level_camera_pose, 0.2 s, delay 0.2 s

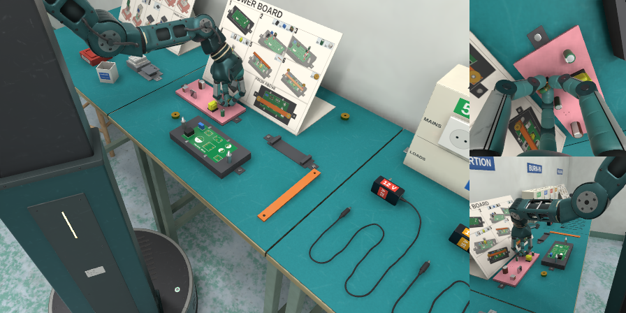R -34 724 965, 0 100 0, -96 0 28, 5, tips 0 -12 152, 8 5 152, -10 6 152. Base. Camera 754, -1 71 71, 100 2 0
R492681491500600500404500528005t500500500i500500500m500500500 B500500500

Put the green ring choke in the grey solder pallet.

R491668490512599507416506554000t500508496i490495494m512493493
